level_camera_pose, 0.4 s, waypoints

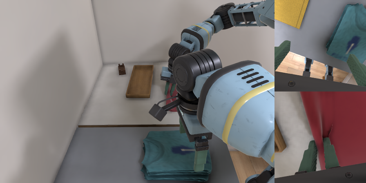R 103 629 914, -22 98 2, 97 22 -8, 15. L 97 426 387, 0 100 0, -11 0 99, 110. Base. Camera 656, -4 56 83, 100 8 0
R526657479478598502597522492015 L524607347500600500489500599110 B500500500

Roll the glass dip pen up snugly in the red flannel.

R530656478454589504588546493010
